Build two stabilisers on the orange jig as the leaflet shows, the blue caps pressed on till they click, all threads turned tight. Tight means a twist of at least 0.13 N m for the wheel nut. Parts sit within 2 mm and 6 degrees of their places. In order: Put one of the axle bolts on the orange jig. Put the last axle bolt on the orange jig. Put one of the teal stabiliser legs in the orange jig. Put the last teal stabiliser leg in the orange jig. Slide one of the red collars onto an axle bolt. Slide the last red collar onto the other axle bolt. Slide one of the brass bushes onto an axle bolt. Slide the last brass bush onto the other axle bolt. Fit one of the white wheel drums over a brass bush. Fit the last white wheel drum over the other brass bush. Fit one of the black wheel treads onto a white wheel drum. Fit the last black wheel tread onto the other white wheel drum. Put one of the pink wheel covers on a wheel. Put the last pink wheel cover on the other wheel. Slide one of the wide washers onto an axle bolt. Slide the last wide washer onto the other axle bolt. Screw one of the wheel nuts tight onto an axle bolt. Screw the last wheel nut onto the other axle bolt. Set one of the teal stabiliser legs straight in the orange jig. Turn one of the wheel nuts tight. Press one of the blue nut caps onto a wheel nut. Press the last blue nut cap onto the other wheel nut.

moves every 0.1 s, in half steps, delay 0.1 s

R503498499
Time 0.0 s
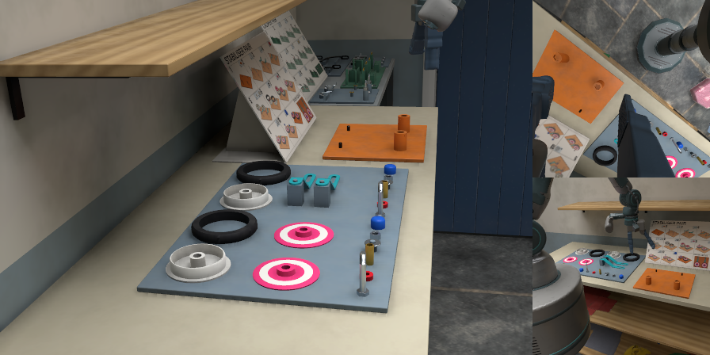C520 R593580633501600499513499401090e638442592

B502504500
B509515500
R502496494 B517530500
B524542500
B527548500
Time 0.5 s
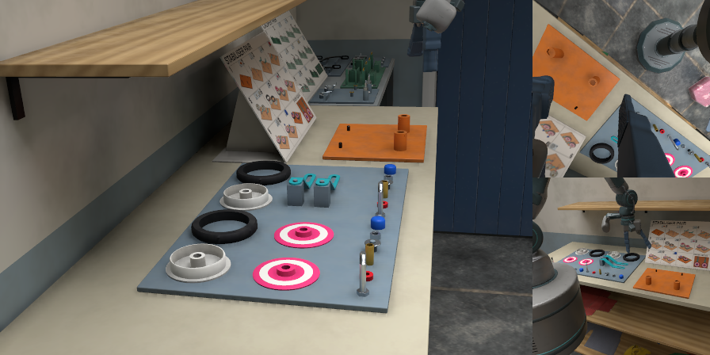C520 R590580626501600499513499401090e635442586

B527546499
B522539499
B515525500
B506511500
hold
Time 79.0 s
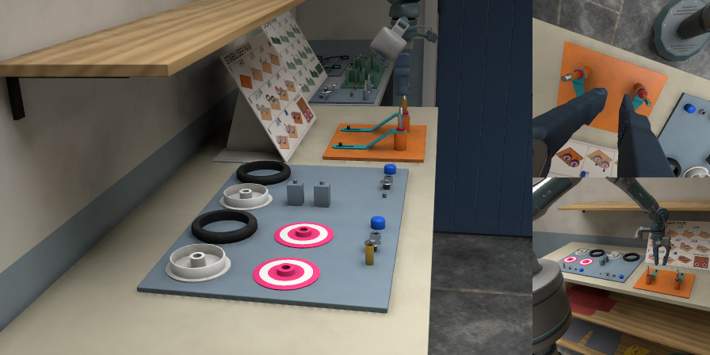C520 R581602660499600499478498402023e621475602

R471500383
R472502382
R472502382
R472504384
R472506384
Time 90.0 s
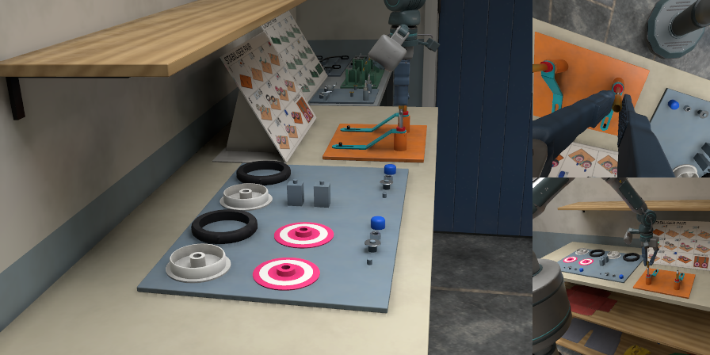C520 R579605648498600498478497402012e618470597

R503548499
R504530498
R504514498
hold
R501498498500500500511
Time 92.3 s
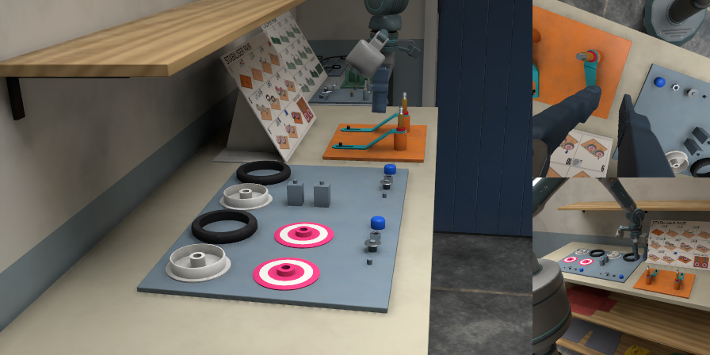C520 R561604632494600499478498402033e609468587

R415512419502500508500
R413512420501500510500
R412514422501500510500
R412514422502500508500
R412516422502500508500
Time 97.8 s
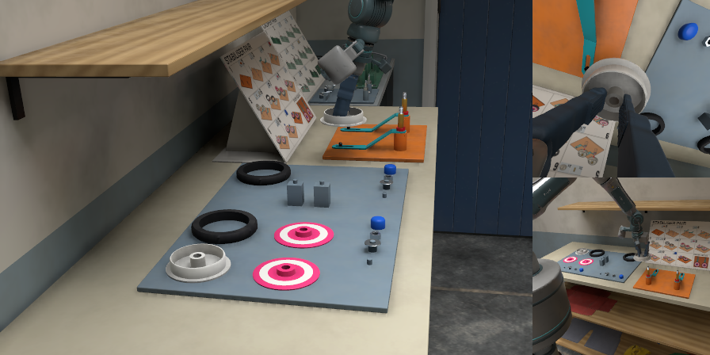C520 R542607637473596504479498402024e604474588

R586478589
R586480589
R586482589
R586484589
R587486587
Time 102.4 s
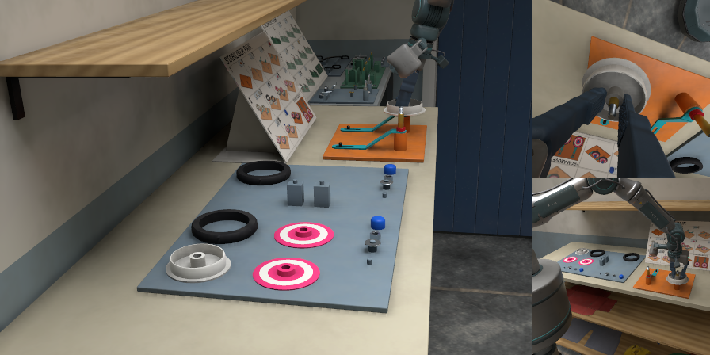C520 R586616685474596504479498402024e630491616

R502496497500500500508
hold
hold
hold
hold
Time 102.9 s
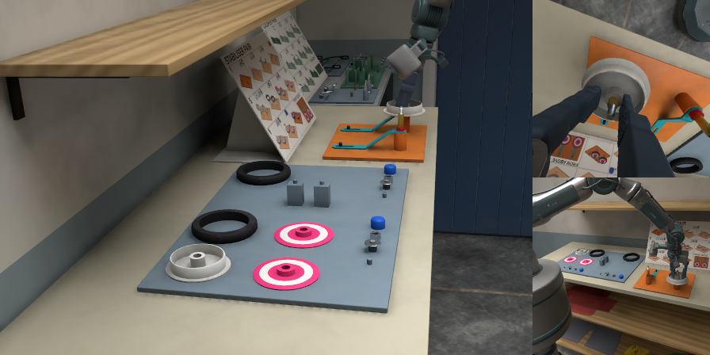C520 R586616685474597504479498402032e630491616

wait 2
R502484497
R500466496
R496438488
R489426474
R469438444
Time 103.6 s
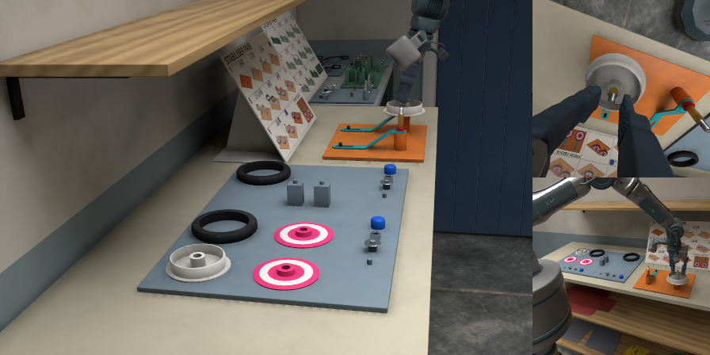C520 R585609684474596504479499402033e630487614

R454468413
R441492395
R440496394
R440500394499500502500
R442500394
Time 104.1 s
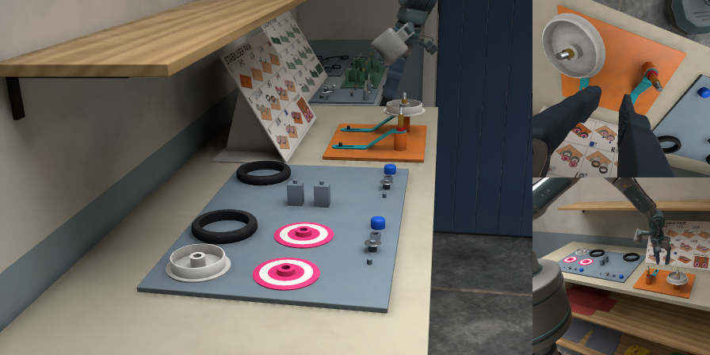C520 R574603665474597505479499402032e624473602

R442502394
R440502394
R440504394
R440504394
R441504395
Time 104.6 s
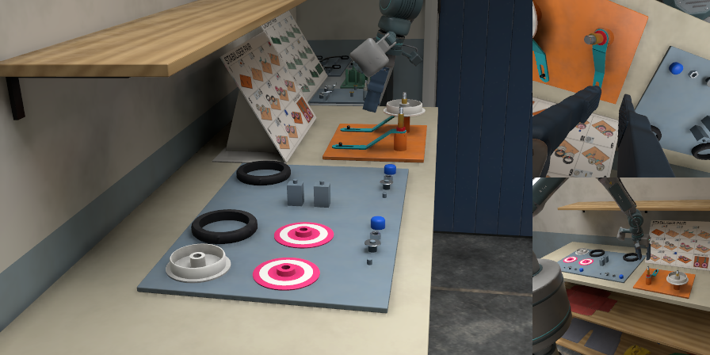C520 R557605636474597505478499402032e614467590

R440504394
R440506394
R440506394
R440506394
R440506394
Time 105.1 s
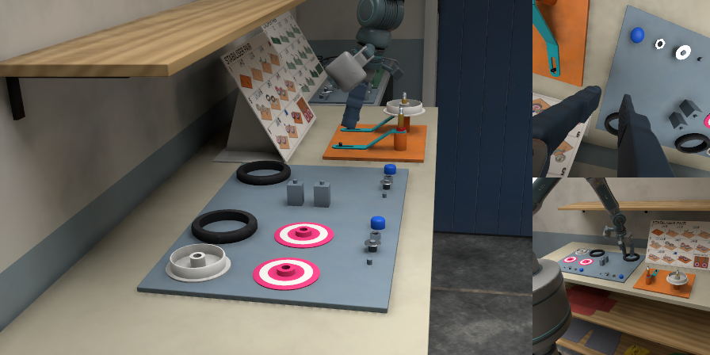C520 R543606612474597505478499402032e603465576

R439508396
R439508396
R439508396
R439508396
R439508396
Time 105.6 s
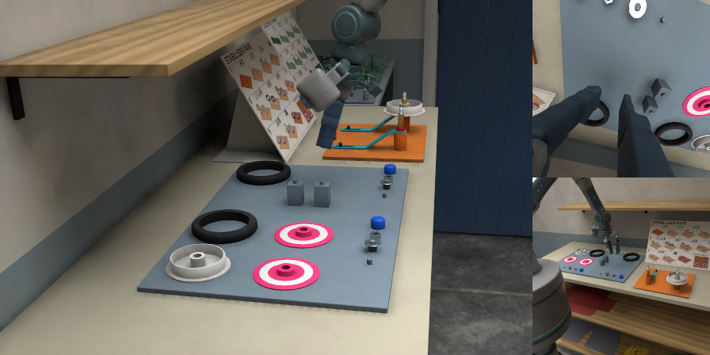C520 R526609584475597505478499402032e592466562

R437508395
R439508396
R436508397
R438510398
R438510398502500501500
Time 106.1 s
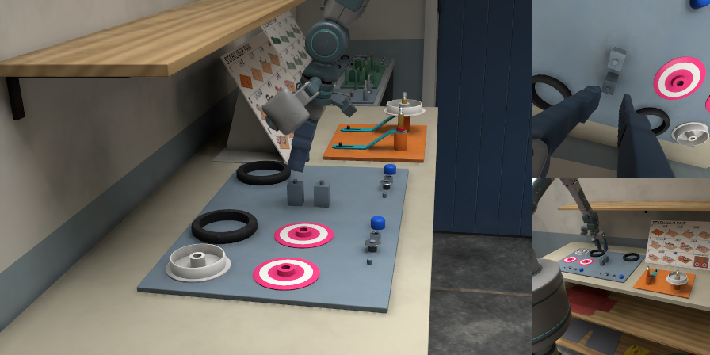C520 R512612561475597505478499402032e583471546

R438510398
R436510397
R436512397
R435512398
R434512400
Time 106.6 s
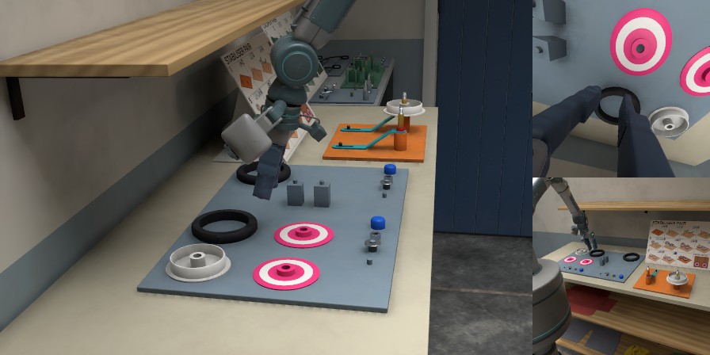C520 R496616535475597506478501402032e575481530

R434512403
R431514403
R430514405
R431516412
R435516424
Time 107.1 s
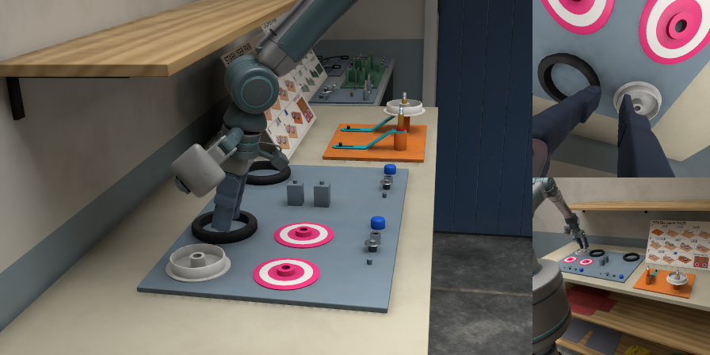C520 R477620508475597506478501402032e569497516

R447516446
R458512468
R477506488
hold
hold
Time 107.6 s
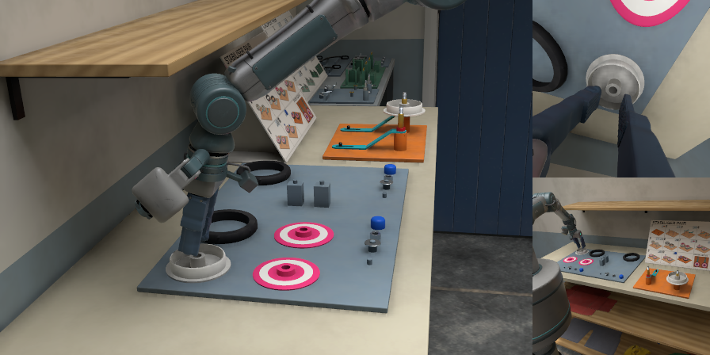C520 R466624498475597506478501402032e566517510

hold
hold
hold
R504498505
hold
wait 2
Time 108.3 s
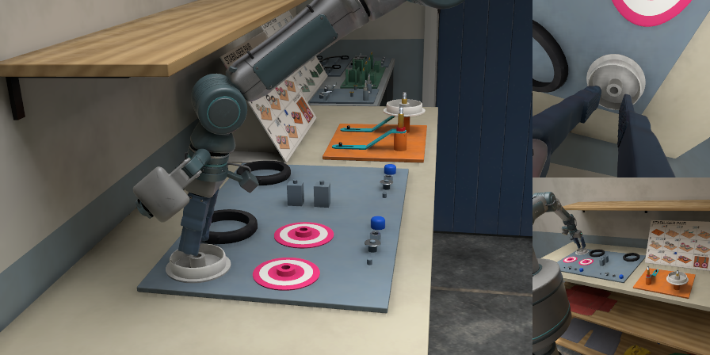C520 R466624499475597506479500402032e566517510

R502516501
R501534503
R504538505
R503522507
hold
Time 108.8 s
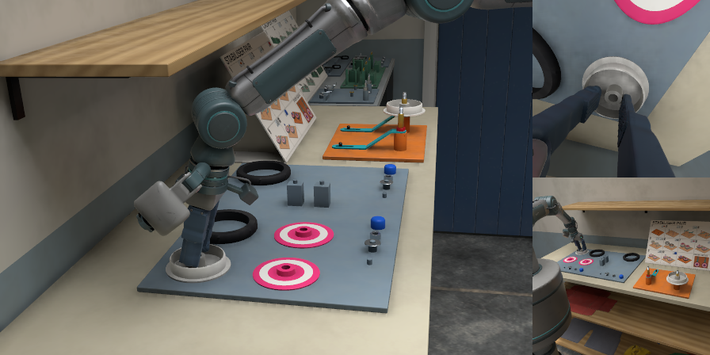C520 R466630499475597506479500402032e565522510

hold
hold
R503498499500500500467
hold
hold
hold
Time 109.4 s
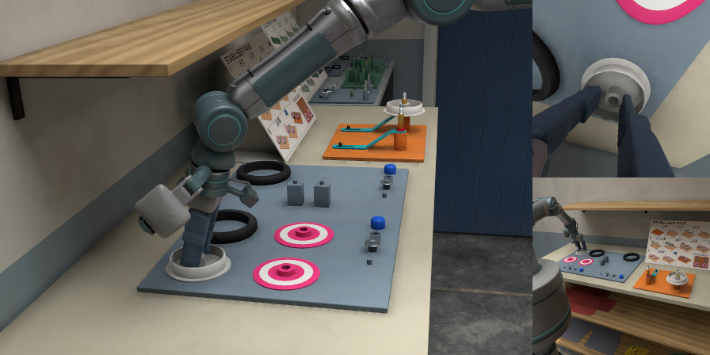C520 R466631500475597506478500402032e565523510

hold
hold
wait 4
R504494500
hold
hold
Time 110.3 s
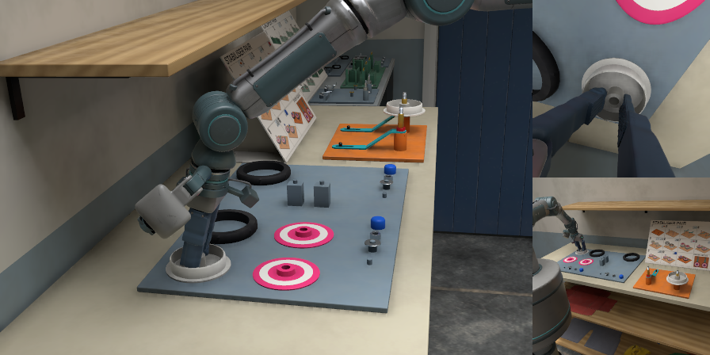C520 R466631499475597506479500402024e565523510

hold
R513480513
R525462531
R546450558
R564458577
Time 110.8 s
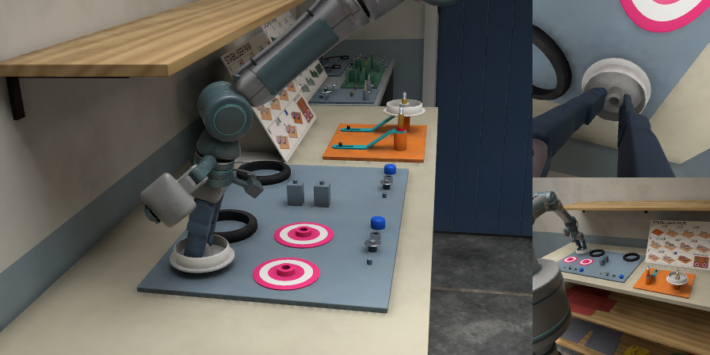C520 R468626503474596506479500402024e565516512

R573464593
R575468594
R574472595
R573474593
R573474593
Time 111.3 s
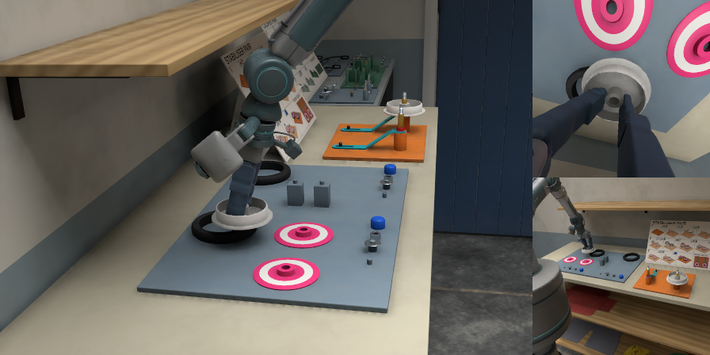C520 R486619526474596506479500402024e571491523

R573474593
R574476595
R574476595
R573476593
R573478593
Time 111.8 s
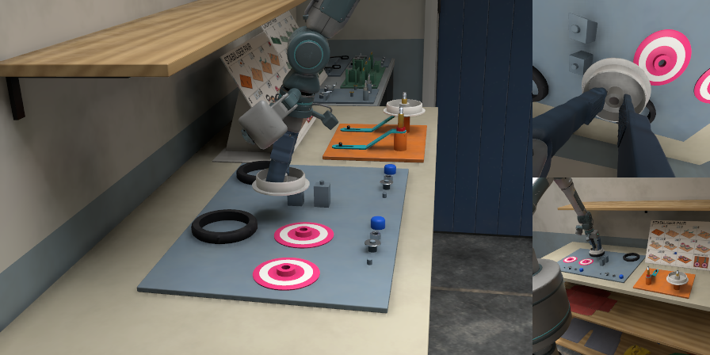C520 R502614547474596505479500402024e578476537

R573480593
R574480595
R575478594
R575480594500500500500
R575482594
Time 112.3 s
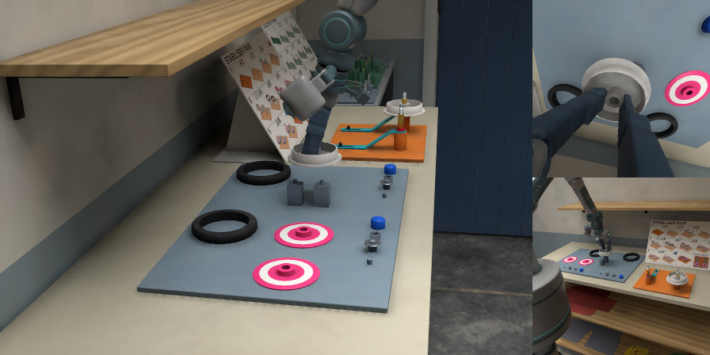C520 R521608573474596505478499402024e588467552

R572482594
R575482594
R575482594
R576484592
R576484592
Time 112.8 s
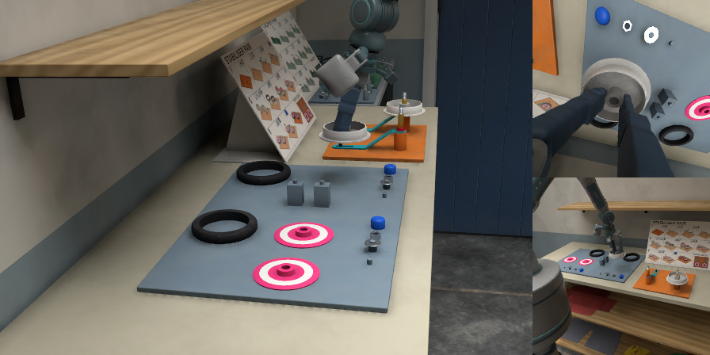C520 R537605595474596505479499402024e599462566

R577484595
R577486595
R575488594
R575488594
R575490594
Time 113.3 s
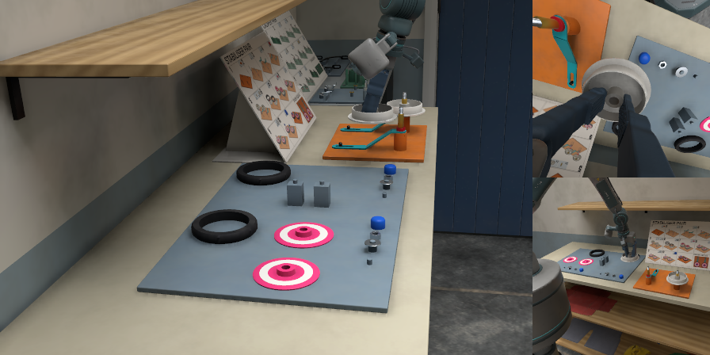C520 R557601621473596504479499402024e611460580

R576492592
R571496589
R565500580
R551506561
R535510542501502498500
